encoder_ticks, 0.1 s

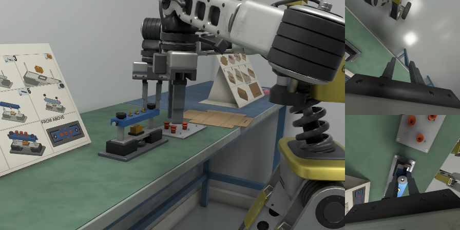R joints 80 29 -77 109 -96 100 159, 393 -78 110, 0 0 -100, -99 -16 0, 23. L joints 91 79 -75 134 101 -101 -110, 301 287 167, 0 0 -100, -25 97 0, 36. Torso joints 407. Base. Camera 255 1020 331, 7 -97 -22, -100 -8 5
2961,2381,1170,3290,960,3191,3860,23,3084,2945,1189,3570,3197,899,800,36,407,0,0,2048

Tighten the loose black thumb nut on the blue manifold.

2960,2378,1172,3287,960,3194,3921,0,3083,2946,1189,3570,3196,900,799,36,407,0,0,2048
